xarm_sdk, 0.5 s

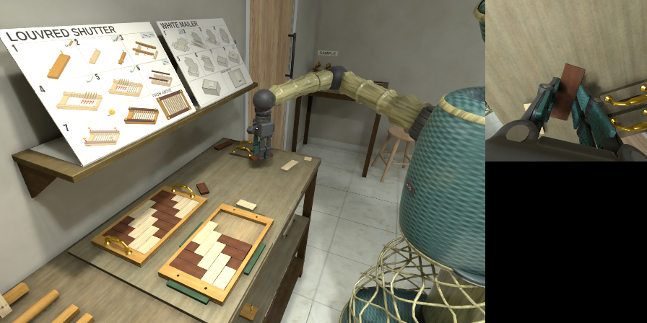R 675 -306 87, 0 -1 -100, 57 -82 1, 32. Camera 617 797 634, 11 -87 -47, -99 -13 0
arm.set_servo_cartesian([674.5, -305.9, 86.7, 179.5, 0.3, 34.8])
arm.set_gripper_position(245)

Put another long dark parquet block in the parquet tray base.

arm.set_servo_cartesian([691.2, -185.0, 88.6, 179.6, 0.1, 20.2])
arm.set_gripper_position(0)
